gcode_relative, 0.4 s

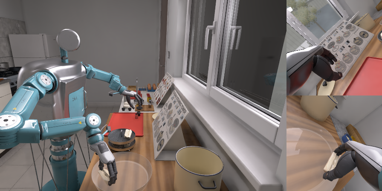R 455 -422 56, -4 -6 -100, 73 -68 1, 71, tips 15 4 125, 21 89 126, 4 90 126. L 500 138 151, 41 -13 -90, -86 27 -43, 39, tips 14 -20 124, 21 -74 126, 4 -74 125. Base. Camera 659 -997 573, -9 95 -29, 100 10 1

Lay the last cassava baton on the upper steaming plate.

T1 G91 G1 X-0.5 Y8.2 Z78.3 A0.0 B-0.2 C4.2 S56.6
